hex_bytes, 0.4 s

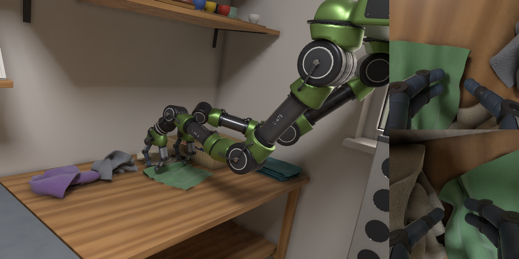R 12 490 1467, -2 100 1, 73 2 -69, 27, tips 0 -23 146, 12 22 146, -12 22 146. L -101 490 1342, -2 100 1, -86 -2 50, 27, tips 0 22 145, 12 -21 146, -12 -21 147. Base. Camera 533, 3 23 97, 99 -13 0

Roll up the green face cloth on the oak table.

82796E6CD83D7F676AB9B8007E880080082180080081D80181061B6C57CB7E97E1BA58008228008007DB7FF8007DE7FE800800800
